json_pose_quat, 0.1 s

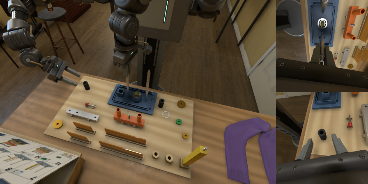R 429 -304 885, -19 72 -67, 97 26 1, 53. L 416 -25 1006, 0 0 -100, 98 -19 0, 11. Base. Camera 829 128 1442, -59 -14 -80, -26 96 2
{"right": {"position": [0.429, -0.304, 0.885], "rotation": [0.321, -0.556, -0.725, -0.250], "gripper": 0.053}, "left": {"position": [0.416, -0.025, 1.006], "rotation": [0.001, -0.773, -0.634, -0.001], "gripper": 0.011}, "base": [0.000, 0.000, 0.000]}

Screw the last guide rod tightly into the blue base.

{"right": {"position": [0.429, -0.304, 0.884], "rotation": [0.321, -0.556, -0.725, -0.249]}, "left": {"position": [0.416, -0.024, 1.006], "rotation": [0.001, -0.920, -0.393, -0.001], "gripper": 0.000}}
